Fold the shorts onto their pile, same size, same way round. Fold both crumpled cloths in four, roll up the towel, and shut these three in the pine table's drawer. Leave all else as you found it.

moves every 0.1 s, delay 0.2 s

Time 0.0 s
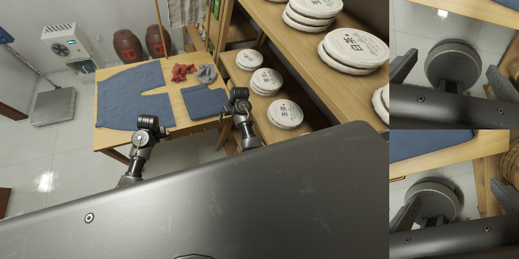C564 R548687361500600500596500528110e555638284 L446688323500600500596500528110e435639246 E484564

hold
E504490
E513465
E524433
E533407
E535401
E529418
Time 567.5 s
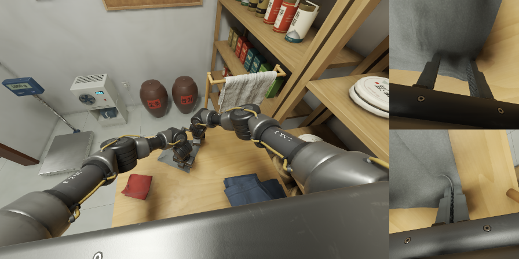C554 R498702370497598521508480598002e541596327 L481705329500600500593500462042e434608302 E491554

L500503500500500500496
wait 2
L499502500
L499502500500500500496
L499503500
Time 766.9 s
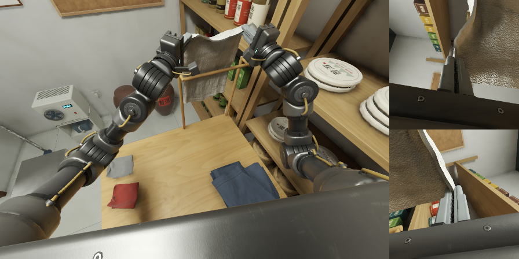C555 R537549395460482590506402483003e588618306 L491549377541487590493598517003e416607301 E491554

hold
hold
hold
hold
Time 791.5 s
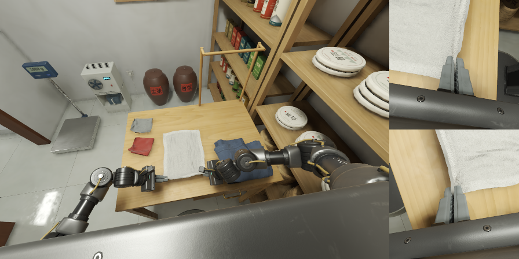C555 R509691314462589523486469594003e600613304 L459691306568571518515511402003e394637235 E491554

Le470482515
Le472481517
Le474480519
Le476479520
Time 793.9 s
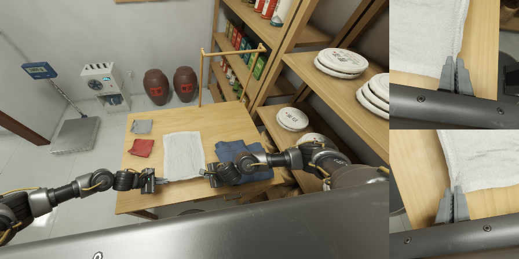C555 R510691310462589523486469594003e601614302 L459691302568571518515511402003e366613257 E491554

R502500484 L502501485 B515500500
R503500483e505503493 L503500483 B516500499
R502500482e505503493 L503500482 B517500499
R503500482 L503500482 B517500500
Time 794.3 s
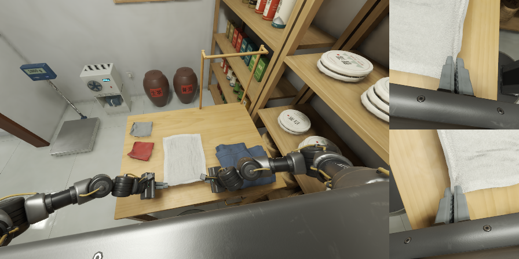C555 R511691305462590524486469594003e603615299 L460691297568571519515511402003e366613254 E491554

R502500482 L503500482 B517500500
R502500482 L503500482 B517500500
R502499483 L503500482 B516500500
R503500484 L502500484 B515500500
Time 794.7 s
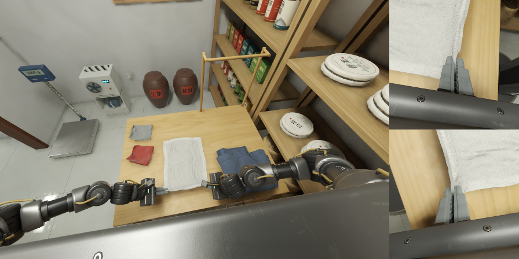C555 R511691298462590523486469594003e605617296 L461691290568571518515511402003e364614249 E491554

R503500484 L502500484 B515500500
R503500485 L502500485 B514500500
R502499487 L502500487 B512500500
R501500490 L502500489 B510500500
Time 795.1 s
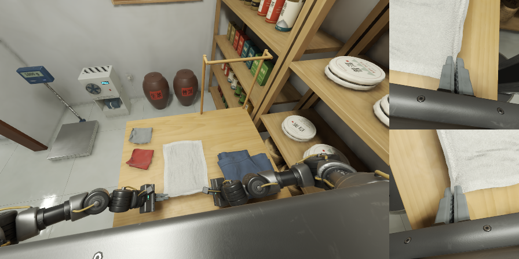C555 R513691291462590523486469594003e607619291 L462691283568571518515511402003e363614246 E491554

R501500490 L502499490 B509500499
R501500492 L501499492 B507500499
R501499494 L501500494 B505500500
hold
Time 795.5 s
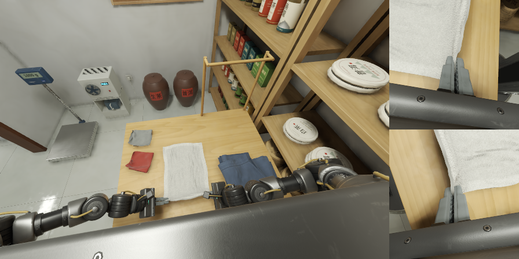C555 R513691287462590523486469594003e607620289 L463691280568571518515511402003e363615243 E491554

hold
R500500500
hold
hold
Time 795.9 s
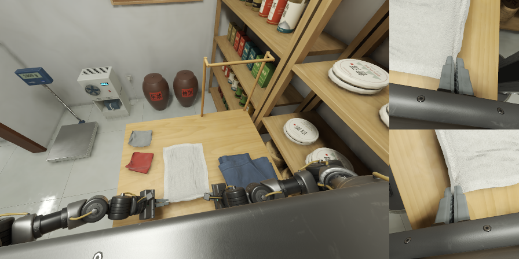C555 R513691286462590523486469594003e608621287 L463691279568571518515511402003e363615243 E491554

hold
R500500501499500500500 L500500500499500500500
R499499501497500500500 L500499500
R498499502495500500500 L500499501498500501500
R499499502493500499500 L499499503497500501500
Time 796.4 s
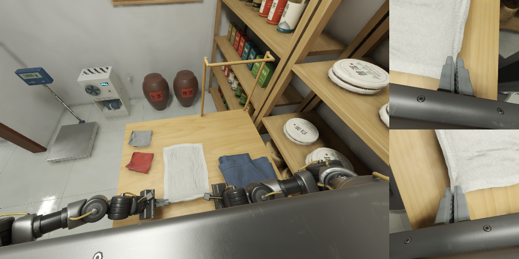C555 R513691286462590523486470594003e607620289 L463691279568571518515511402003e363615243 E491554

R500500503491500498500 L499499504495500502500
R501499504489499498500 L499499504494500502500
R501500505488499498500 L499499505494500502500
R501500505488500498500 L499499505494500502500
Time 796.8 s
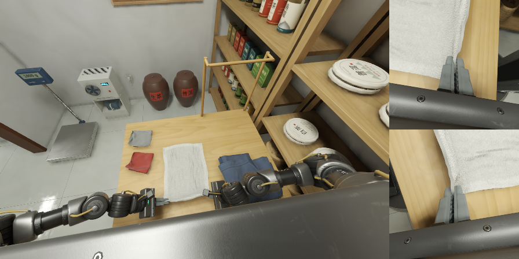C555 R513690287463591516486477596003e605618294 L463691280567573516515508401003e363614245 E491554

R500500505488500497500 L499499505495500502500
R500500505487500497500 L499500505494500502500
R499500506487500497500 L498501505493500501500
R500500506488500498500 L498501506492500501500
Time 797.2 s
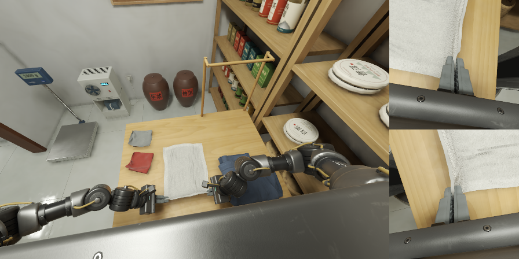C555 R513690289465594501485494599003e599614305 L462690282565576510515500401003e364614251 E491554

R499500507488500498500 L499501506490500501500
R499501507489499497500 L499501507489501501500
R499502508489499497500 L499502508488501501500
R499503507489499497500 L499503508488501501500
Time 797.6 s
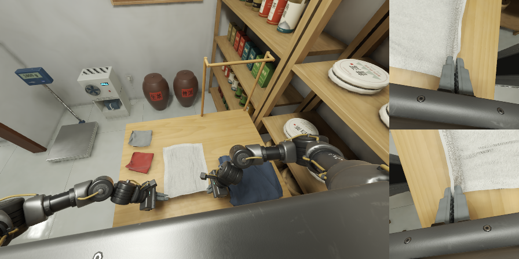C555 R513690291468594488485508599003e596612309 L462690283564577503515491402003e366613255 E491554

R498504508488500497500 L499504508488500501500
R498504507488500497500 L499504507488501501500
R499504507488500497500 L499504507488501501500
R499504506489500497500 L499504506488501501500
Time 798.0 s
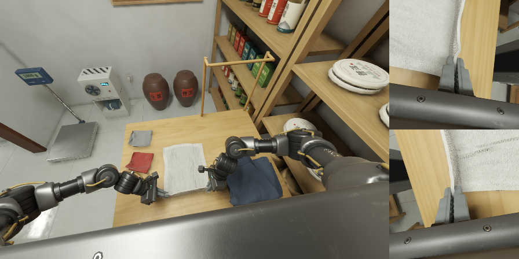C555 R512691294472592474485523596003e591610313 L461692286563577491515477404003e369613263 E491554

R499505506489499497500 L499505506488501501500
R499506505489499497500 L499506505488501502500
R499507505489499497500 L500507505488502502500
R500508504489500496500 L500508504489502502500
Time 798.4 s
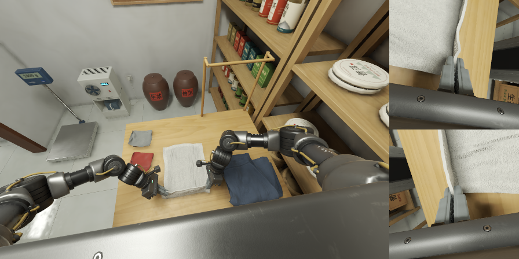C555 R512693297476588458486539591003e583609317 L461694289562575477514460409003e376613272 E491554

R500508504490500497500 L499508504490502501500
R500507503492499497500 L499507503491501501500
R500505502494499498500 L500505502493501501500
R500503501 L500503501
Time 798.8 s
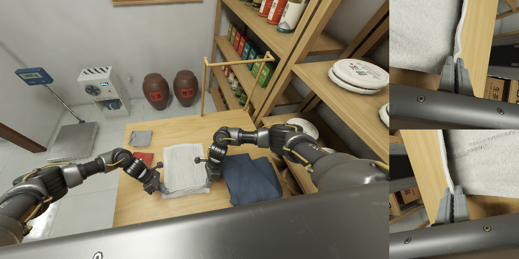C555 R511696299479583448487551585003e576610318 L461696291560572466513450415003e381613278 E491554

R500502501498500500500 L499502500498500500500
hold
R500500500
hold
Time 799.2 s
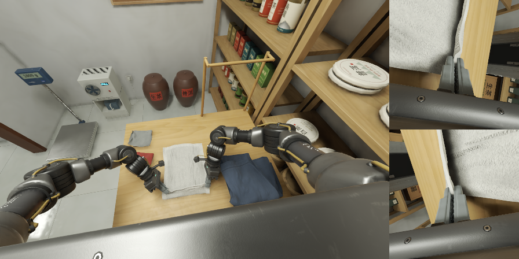C555 R511698299481580443487556582003e572610319 L461698291559571461513444418003e385613281 E491554

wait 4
R500500500500500500510 L500500500500500500510
R500501500500500500517 L500501500500500500517
R500501501 L500501501
R500500502500500500510 L500501502500500500507
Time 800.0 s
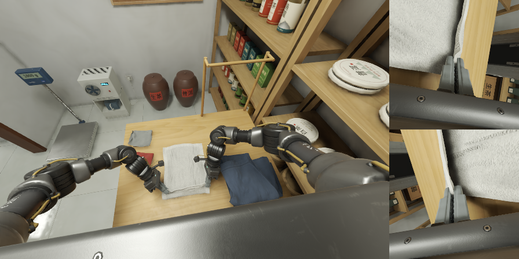C555 R511698299481580443487556582003e572610319 L461698292560570461513444418003e385613281 E491554

R501497505 L497497505
R502493509 L493494507
R503488511e501486511 L489489508
R504484512500500500505e504482513 L487486507500500500505
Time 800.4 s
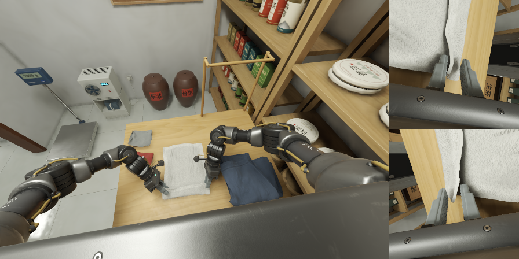C555 R511698300481580443487556582022e571610319 L460698292560570461513444418022e386613281 E491554

R503484509502500500500e508484511 L490485506502501502500
R501486505505500501506 L494487504504501504506
R499488501508500502500 L501488502508502506500
R497489501511500503505 L503488502510503508505
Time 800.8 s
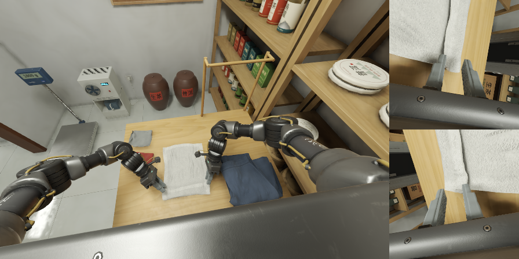C555 R513693304481580444487555583027e573604323 L456693295559571462513445418027e382610282 E491554

R494489500513501503500 L507487502512503509500
R492489499514501503506 L508488502513503509506
R492490498513501503500 L510489501513503509500
R491491497513500503506 L511491501513503510506e506494510
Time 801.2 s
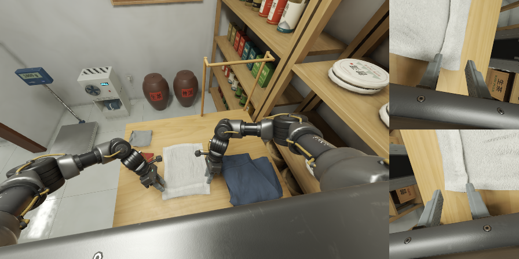C555 R511688305478586455486543589038e580602323 L457688296551581469515457411038e379607282 E491554

R491494497513500503500 L511493501512503510500
R492496496513500503504 L510495501512503509504
R493499496514501502500 L510498500512502509500
R493500496515501500504 L509500499514501508504
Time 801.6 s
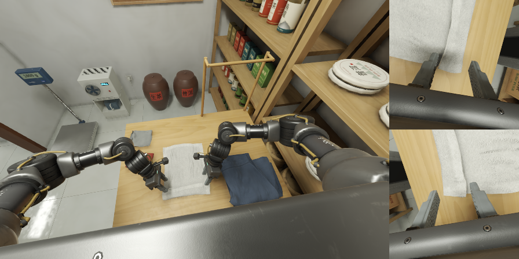C555 R508685304474592471485526595049e584602322 L461685297539590482516474405050e381606285 E491554

R494501495516500499500 L509501498514501507500
R494501493516500498504 L508501496514500507504
R494500491516500498500 L509500494514500507500
R494500491516500498504 L509500493515500507505
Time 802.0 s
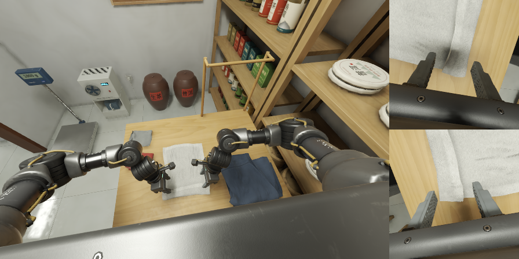C555 R505685303473596489486507599057e583604320 L464685296529596498516493402058e384607287 E491554

R495500490516500498500 L509500491515500507500
R495500489515500497503e470510499 L509500491514500506500
R495499489514500498500e466509500 L509499491513500506500e530507511
R495499491512500498500e463504503 L507499492511500505503e533500517
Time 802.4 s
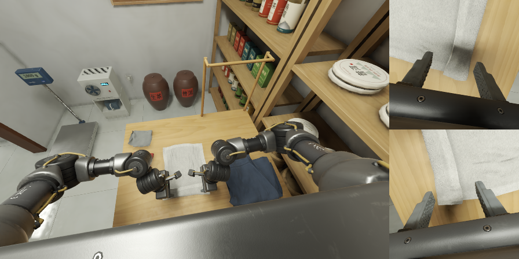C555 R503685299476596512486485598069e574610319 L468685294519597518515515402067e394612288 E491554

R497500493509501499500e467501503 L505499494508499504500e531497519
R498500496506500499500e472498504 L504500496505500503500e524497513
R499500498503500499500e483499502 L502500498503500502500e515499507
Re492499501 Le507499504
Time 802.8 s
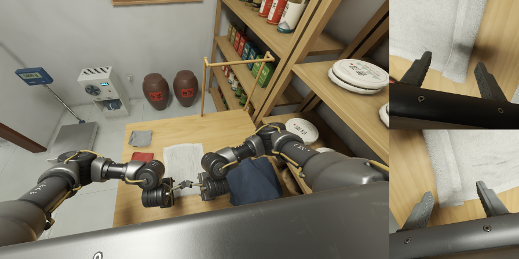C555 R502684295478594526486471595068e563610320 L470684291513594531515529405070e404612293 E491554

R500500500
hold
hold
hold
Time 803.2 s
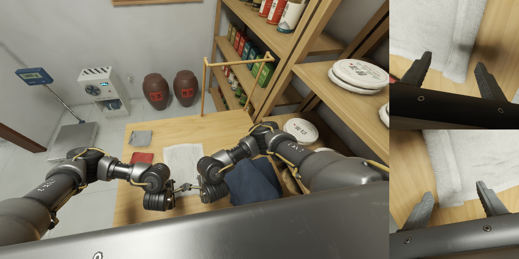C555 R501685295478594527485469594068e561610320 L471684290512594533514531406070e406612294 E491554

R500502500e499497503 L500502500499500500500e499497502
R500503501498500499503e499495505 L500503500498500500500e498495504
R500506502497500498500e501495505 L500506501496500500500e497495504
R500508503495501497504e504497503 L500509502494499501500
R500511503494501497500e505498501 L500512503493499501500
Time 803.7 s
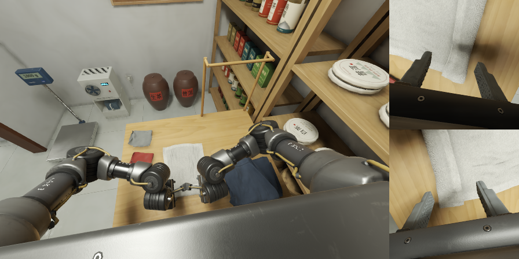C555 R502685295479594527485470594068e560609321 L471685291512594532514530406070e406611295 E491554

R499512504493501497500 L500513502492499501497
R500514503492500496500 L499514501491500501500
R499514503492500496503 L499514502491499502500
R500515502492500496500 L499514502491499502500
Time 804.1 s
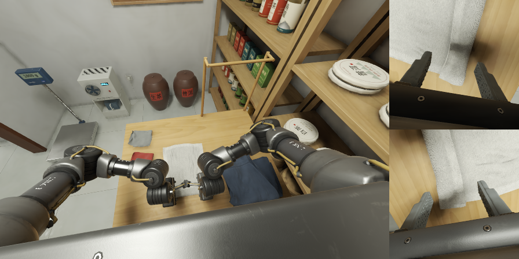C555 R501689296483597520485478596072e562608321 L471689291511597524515522404069e405610295 E491554

R500514501492501496500 L500514501491499501500
R500514500493501497500 L500514500492500500500
R500514500494500498500 L500514500494500500500
R500515500495500499500 L500514500495500500500
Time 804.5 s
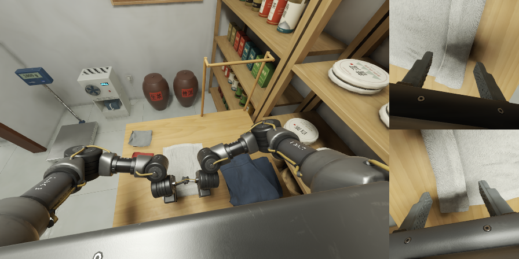C555 R501695297488599510485489598075e562609321 L471695292508599512515511402067e405611295 E491554

R500514500495500499500 L500514500496500500497
R500512500496500500500 L500513500496500499500
R500510500497500500500 L500511500497500499500
R500508500 L499508500
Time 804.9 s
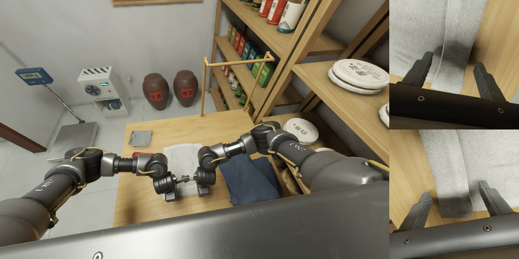C555 R501700297491600502485496599075e562610320 L471700292508600505515503401067e406612294 E491554

R500506499499500500500 L500505499499500500500
hold
hold
hold
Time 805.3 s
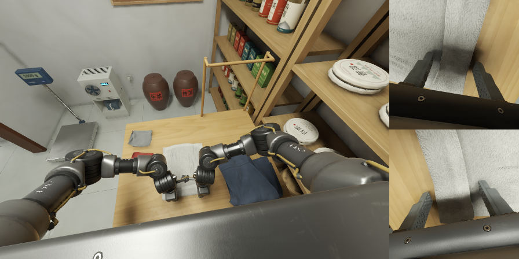C555 R501703298491600499485499599075e562611319 L470703292509600502515500401064e405613293 E491554

R500500500500500500497 L500500500
hold
R500500500500500499495 L500500499500500500497
R500500499
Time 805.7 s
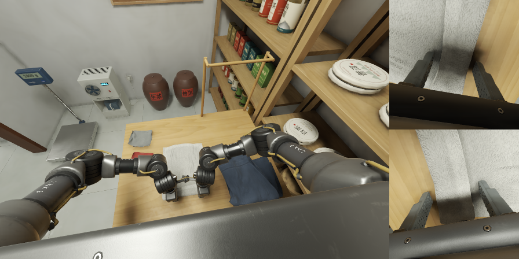C555 R501704297491600499485499599072e562612319 L470704292509600501515500401064e405613293 E491554

R500499499500500500496
R500499498 L500500499500500500496
R500500498499500500496 L500500498500500500493
R500500498
